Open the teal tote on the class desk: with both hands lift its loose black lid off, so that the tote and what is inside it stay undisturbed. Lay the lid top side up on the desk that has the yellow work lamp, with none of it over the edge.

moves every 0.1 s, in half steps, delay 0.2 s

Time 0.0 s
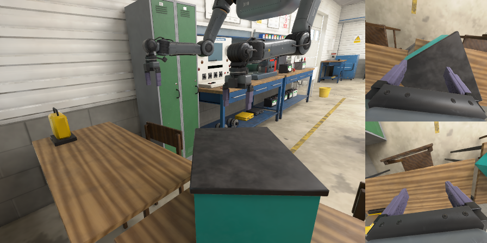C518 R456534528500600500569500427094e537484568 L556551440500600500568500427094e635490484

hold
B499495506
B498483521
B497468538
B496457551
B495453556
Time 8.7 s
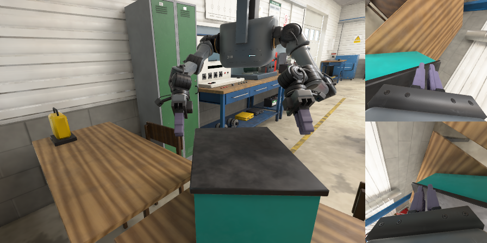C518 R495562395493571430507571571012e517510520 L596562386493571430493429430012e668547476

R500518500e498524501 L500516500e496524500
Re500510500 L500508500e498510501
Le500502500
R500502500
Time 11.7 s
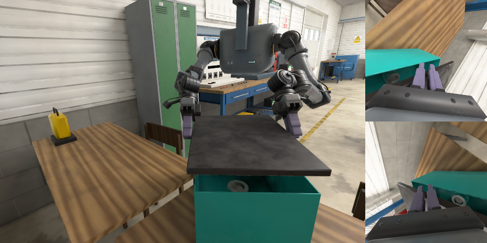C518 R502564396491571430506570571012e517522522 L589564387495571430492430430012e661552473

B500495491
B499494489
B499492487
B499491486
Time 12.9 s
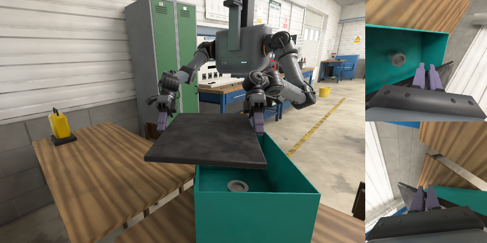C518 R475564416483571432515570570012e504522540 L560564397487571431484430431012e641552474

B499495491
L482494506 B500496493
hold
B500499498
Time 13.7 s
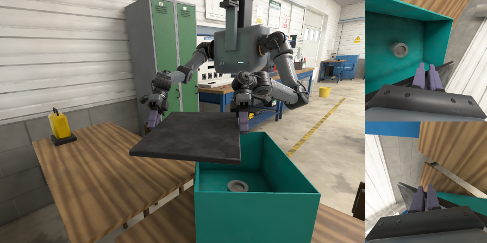C518 R467564423481571433518570569012e501522546 L551564400484571431481430432012e635552474

B499492487
B499492486
B499491485
B499491484
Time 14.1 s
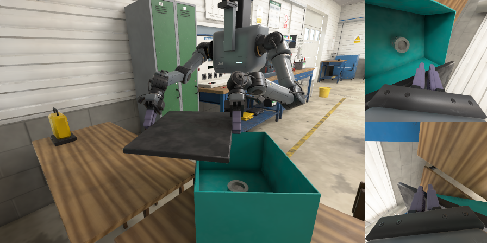C518 R459564430478571433520570568012e498522552 L543564404482571432479430432012e630552475

B499491484
B500491485
B500491486
B499493487
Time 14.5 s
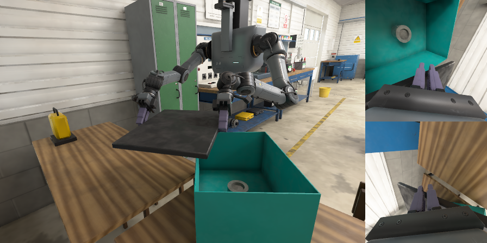C518 R450564439475571434523570567012e494522559 L532564410479571433476430433012e622552477

B499494489
B499495492
B500497495
hold
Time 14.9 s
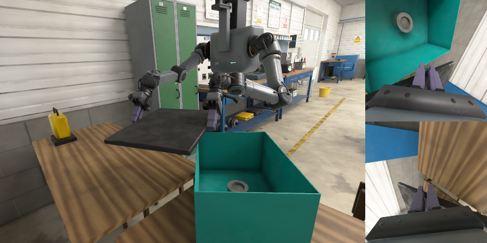C518 R442564447473571435526570566012e492522565 L523564415476571434473430434012e616552478

hold
hold
hold
hold
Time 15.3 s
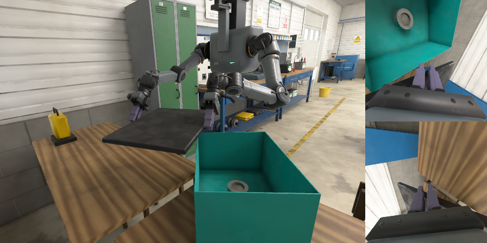C518 R441564448472571435526570566012e491522566 L522564415476571434473430435012e616552478

hold
hold
R507494502498502497500 L458494515501506504500
R483492521498506497500 L432492521501510504500
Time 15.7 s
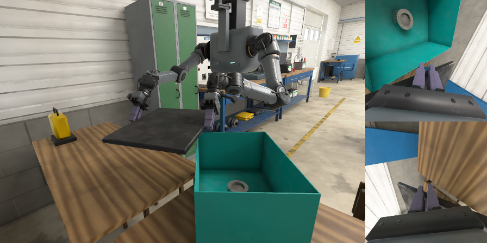C518 R441564448472571436526570566012e491522566 L522564415476571434473430434012e616552478

R463488537496510498500 L406488529501514504500
R449488548496514498500 L388488533501518504500
R444490555498514497500 L381488536502520506500
R441490557499516498500 L375490539502520506500
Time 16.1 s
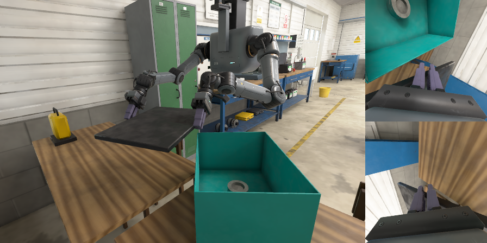C518 R429563459466571438532570563012e486526573 L507563419470571436466430437012e606549476

R440492556497516500500 L373492540501520504500
R440496556496516498500 L373494543501520504500
R441500555496516498500 L373496543501520504500
R442504552497516500500 L374502544501520504500
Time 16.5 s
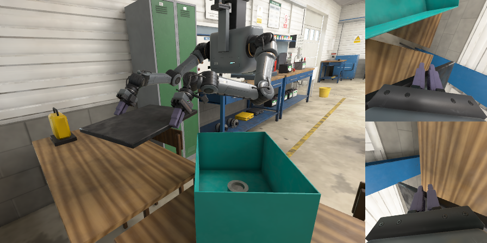C518 R412562475458571443541570558012e481529582 L483563424461571441458430442012e590542475

R443514548497516500500 L377512545501520504500
R449528546499514498500 L384526544502520506500
R461554534499512498500 L403548542504518505500
R475576520497508500500 L422572537502512503500
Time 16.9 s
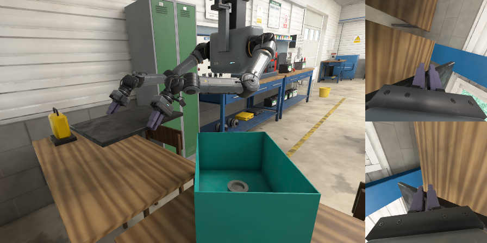C518 R396567489451571450548570552012e477529588 L460567429453571447451430448012e573532478

R492590506497504500500 L448586528501508504500
R505590493497502500500 L469586525
R512576486 L481574521
R512554483 L482552519
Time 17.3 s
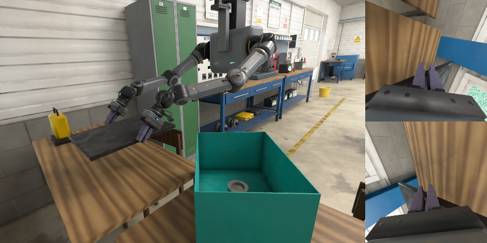C518 R390586495448571452551570550012e478529587 L451586432451571450448430451012e562528486

R512526483 L482524519
hold
hold
hold
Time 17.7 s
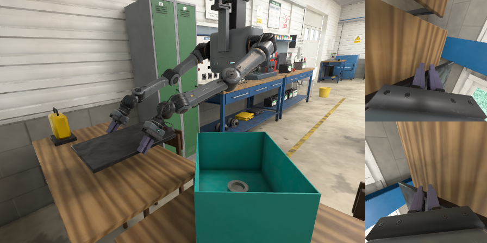C518 R390594495448571452551571549012e479528583 L450594432450571450449429451012e558527490

hold
hold
R513502482e507508492 L484502518e493506508
R513514482e507522492 L484514518e493518508
R513530482e507534492 L485528520e493532508
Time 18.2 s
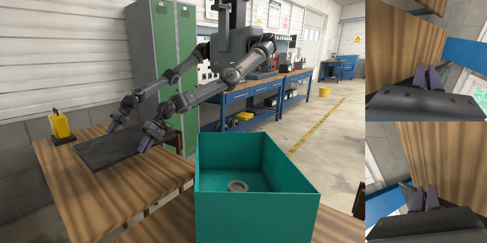C518 R390595495448571452551571550012e479528583 L450595432450571450449429451012e558528490

R513540482e506534488 L483538521e490536510
R512544483e505530483 L482544519e486534514
R511542481e504532486 L482540519e487534513
R511536481e504538492 L482534519e493538508
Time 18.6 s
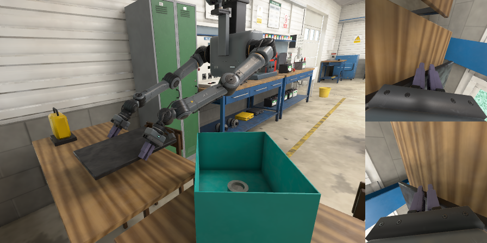C518 R391604495448571453551570550012e479535581 L451604432450571450448430451012e557535491

R513534482e505542496 L484532518e497540505
R513534482e505540496 L484532518e495540507
R513534482e503540495 L482532519e495538507
R511534481e503540495 L482534519e495540507
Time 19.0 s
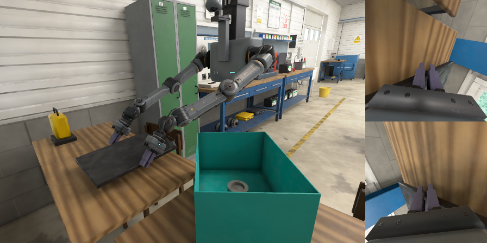C518 R391613495448571453551570550012e479544581 L450614432450571450449429451012e557544491

R512534480e505544496 L482534519e497542505
R513534482e503544498 L485534520e498542504
R513534482e505540496 L485532520e497540505
R513530482e504542499 L482528519e498540504
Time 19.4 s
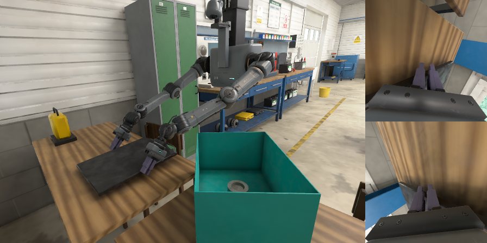C518 R391622495448571453551570550012e479553581 L450623432450571450449430451012e557553491

R512520483e502548506 L482518519e504542499
R513510482e502530503 L483508521e503526500
Re505510493 Le495508507
hold
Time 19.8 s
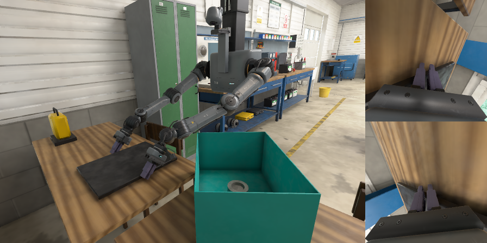C518 R390626495448571452551571549011e479562583 L450626431450571450449429451011e559561489

hold
R513506494 L498504517
R506502501 L504502512
R499500508 L510498503
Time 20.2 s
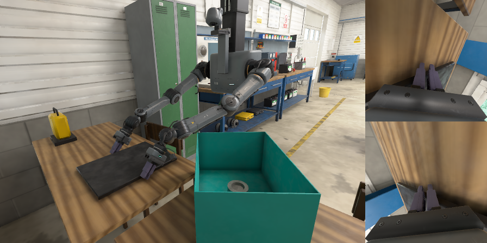C518 R390626495448571452551571549012e479562584 L450626432449571450449429451012e559562489

R493492513499500498540 L513490494500500500540
R491468515499500498540 L514468492500500500540
R499442511500500500540 L510446500501500502540
R510422513500500500540 L513424510502500499540
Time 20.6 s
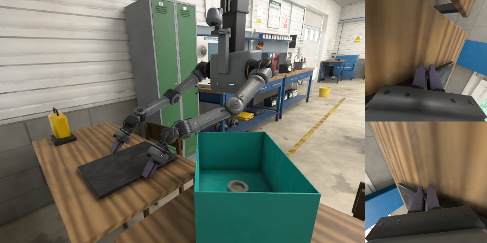C518 R389623497449571451551571549013e477564587 L452623431449571451449429451012e565565485

R521410519500500500540 L522410521502500499540
R530408528500500500540 L528408529500500500540
R536416533500500500540 L535418534500500500540
R535436534500500500537e513528526 L535436534500500500540
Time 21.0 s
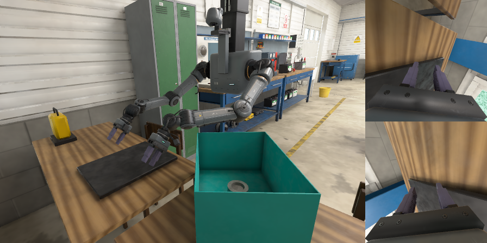C518 R393604501449571451551571549057e476570598 L457604435449571451449429451052e573568479

R530456528 L528456529500500500540
R518478513 L515478516500500500532
hold
hold
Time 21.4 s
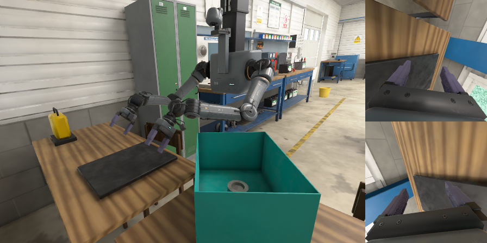C518 R400593507449570451551571549094e479575603 L463594441449570451449429451091e578572479

hold
hold
hold
hold
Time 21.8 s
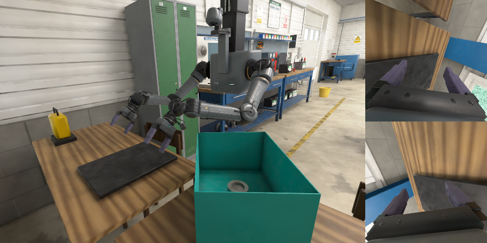C518 R400593507449571451551571549094e479575602 L463593441449570451449429451094e578571479

hold
hold
hold
hold
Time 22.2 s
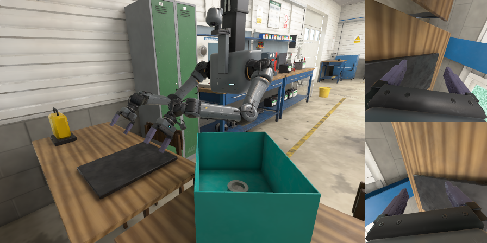C518 R400593507449571451551571549094e479575602 L463593441449570451449429451094e578571479

hold
hold
hold
hold
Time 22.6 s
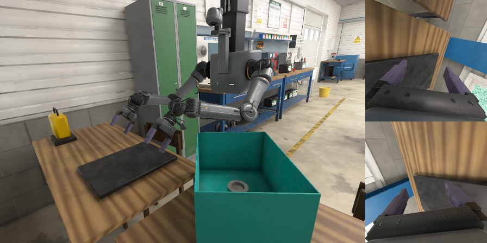C518 R400593507449571451551571549094e479575602 L463593441449570451449429451094e578571479

done
